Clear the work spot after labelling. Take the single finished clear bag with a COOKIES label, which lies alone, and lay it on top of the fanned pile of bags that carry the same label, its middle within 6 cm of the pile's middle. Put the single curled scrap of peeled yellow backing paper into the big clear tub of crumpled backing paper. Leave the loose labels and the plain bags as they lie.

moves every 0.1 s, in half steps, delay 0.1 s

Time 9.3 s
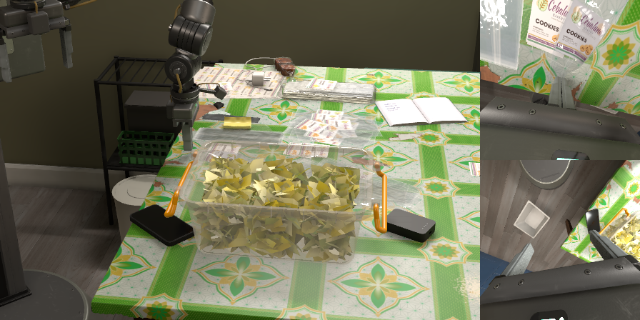C528 R407636596500600500581500559110e340546602 L468719684500600500490500400000e488603719

L500478500
L500494500
hold
hold
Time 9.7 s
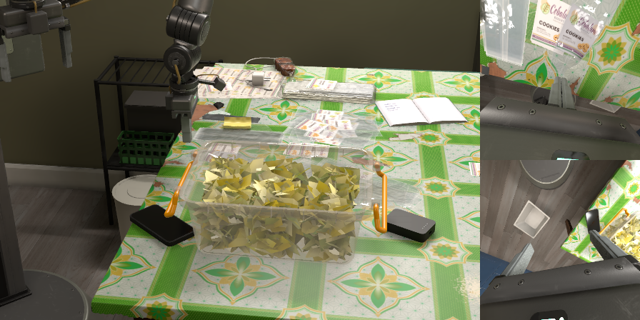C528 R407635596500600500581500559110e340546602 L468715685500600500490500400000e487599721

L500498500500500500540
L500498500500500500540
L500500500500500500540
L500500500500500500535
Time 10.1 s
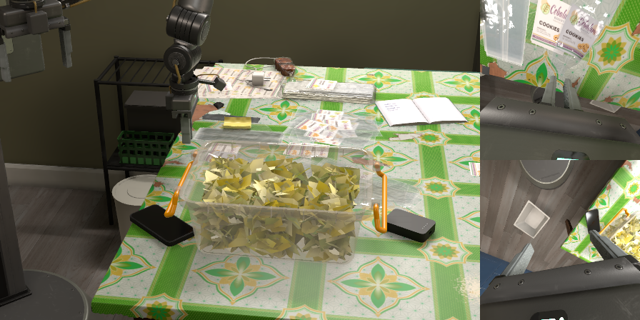C528 R407635596500600500581500559110e340546602 L468715685500600500490500400022e487599721

hold
L498500499
L501504498500502500506
L511518496500506500500
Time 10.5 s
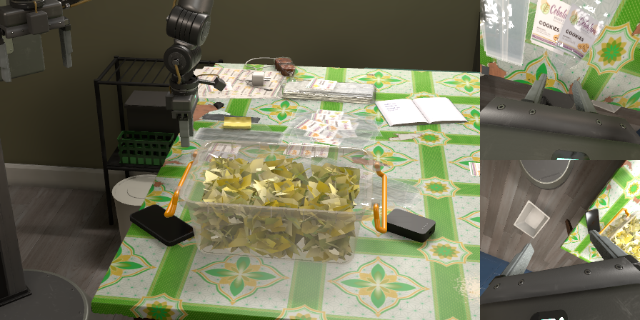C528 R407635596500600500581500559110e340546602 L468715685500600500490500400056e487599721

L516532495500510500500
L512538497500508500500
L504534498
L498518499
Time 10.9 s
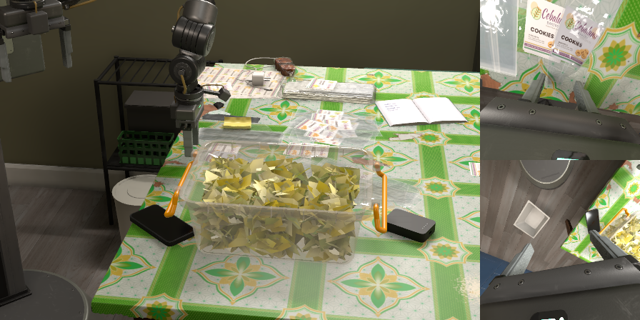C528 R407636596500600500581500559110e340546602 L471722684500600500485500401056e488603719

L498504499500500500500
hold
L500500500500500500460
L502500501500500500460
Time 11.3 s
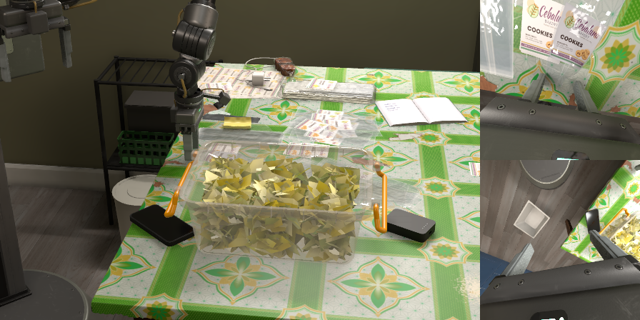C528 R407635596500600500581500559110e340546602 L471723684500600500485500401056e488604717

L500500500500500500460
L500498500500500500461
hold
L499500502
